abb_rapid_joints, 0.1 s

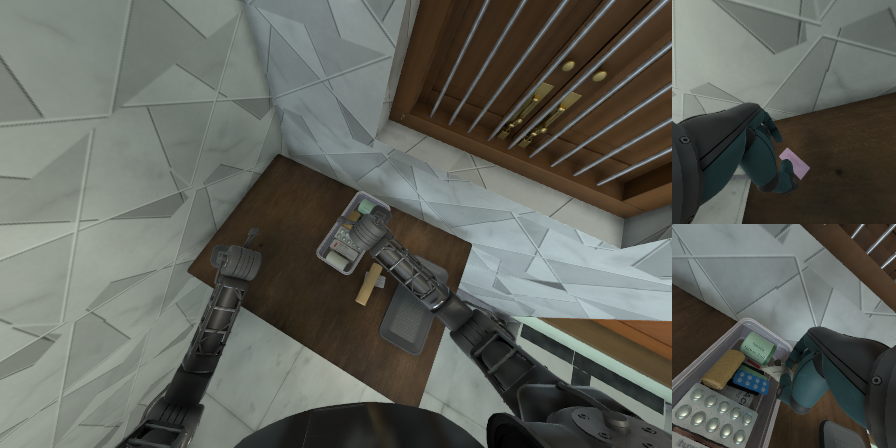R joints 11 18 -39 102 -16 -92 77, 486 -163 869, 0 -1 -100, 77 -64 1, 0, tips 17 39 106, 19 55 107, 6 45 63, -10 43 56. L joints -8 20 -19 116 -22 -97 98, 421 299 882, 17 -4 -98, -26 -97 -1, 18, tips 17 -24 106, 17 -70 107, 6 -44 75, -10 -41 66. Torso joints 467. Base. Head -6 69. Camera 216 -6 1605, 36 -4 -93, -10 -99 0
T_ROB_R: MoveAbsJ [11.2,17.6,-38.9,102.0,-16.0,-92.3,77.1], vmax, fine, tool0;
T_ROB_R: g_MoveTo 0.0;
T_ROB_R: Set_thumb [16.8,39.2,105.9];
T_ROB_R: Set_index [18.8,54.8,107.3];
T_ROB_R: Set_middle [6.4,44.9,63.0];
T_ROB_R: Set_ring [-10.2,43.2,56.2];
T_ROB_L: MoveAbsJ [-7.8,20.4,-18.7,116.1,-22.3,-97.3,97.6], vmax, fine, tool0;
T_ROB_L: g_MoveTo 18.1;
T_ROB_L: Set_thumb [17.5,-23.7,106.3];
T_ROB_L: Set_index [17.1,-70.1,107.2];
T_ROB_L: Set_middle [6.0,-43.6,74.7];
T_ROB_L: Set_ring [-9.9,-40.6,66.1];
Set_torso [466.6];
Set_base [0.0,0.0,0.0];
Set_head [-5.8,68.7];

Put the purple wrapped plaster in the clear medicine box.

T_ROB_R: MoveAbsJ [11.1,17.6,-39.0,101.9,-16.1,-92.2,77.1], vmax, fine, tool0;
T_ROB_R: g_MoveTo 0.4;
T_ROB_R: Set_thumb [18.6,44.1,103.7];
T_ROB_R: Set_index [19.9,51.0,105.6];
T_ROB_R: Set_middle [6.4,44.6,62.9];
T_ROB_R: Set_ring [-10.2,42.5,56.8];
T_ROB_L: MoveAbsJ [-5.0,15.2,-15.4,110.7,-26.0,-103.3,105.5], vmax, fine, tool0;
T_ROB_L: g_MoveTo 18.4;
T_ROB_L: Set_thumb [17.1,-23.2,106.7];
T_ROB_L: Set_index [17.0,-70.1,107.2];
T_ROB_L: Set_middle [6.3,-43.8,74.5];
T_ROB_L: Set_ring [-9.9,-40.7,66.1];
Set_head [-5.9,68.6];
